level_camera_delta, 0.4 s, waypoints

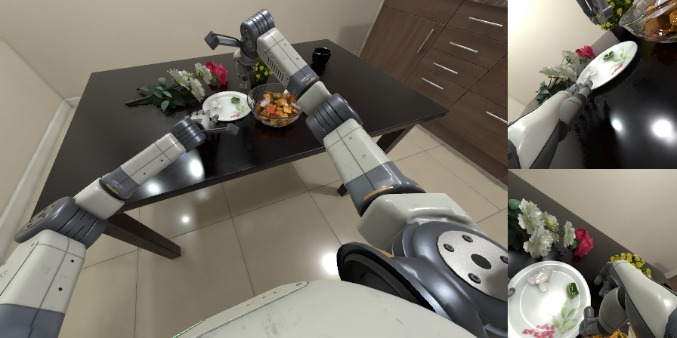R -46 304 584, -9 99 10, -21 -12 97, 27, tips 16 18 107, 16 76 107, 6 44 74, -10 40 66, -21 39 60. L -160 423 437, -5 96 26, 17 27 -95, 30, tips 55 -104 74, 27 -143 97, 4 -153 102, -17 -145 97, -40 -122 85. Camera 1145, 0 81 59, 100 0 0

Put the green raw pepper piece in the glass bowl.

R474527525498531510501t500500500i500501500m500500500r500500500l500500500 L499502500499500500498t500500500i499504504m501501500r500501501l500500500
